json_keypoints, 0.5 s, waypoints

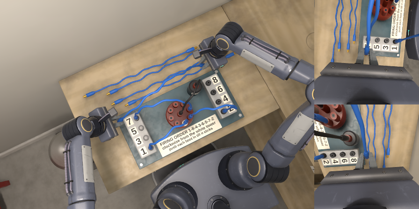R 505 -190 138, 0 22 -98, 100 1 0, 14. L 446 202 156, 0 -46 -89, -100 0 -1, 14. Base. Camera 296 116 1138, 14 -7 -99, -44 -90 0
{"right": {"points": [504.5, -215.6, 255.0, 487.8, -189.9, 137.8, 521.4, -189.6, 137.9]}, "left": {"points": [445.1, 257.9, 262.9, 428.8, 202.4, 156.4, 462.4, 202.3, 156.6]}, "base": [0.0, 0.0, 0.000]}

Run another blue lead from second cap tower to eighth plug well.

{"right": {"points": [492.4, -231.4, 248.9, 481.9, -174.6, 143.2, 502.3, -174.4, 143.3]}, "left": {"points": [404.0, 286.3, 219.2, 395.0, 195.4, 140.8, 415.5, 195.7, 140.8]}, "base": [-0.2, -0.1, 0.000]}
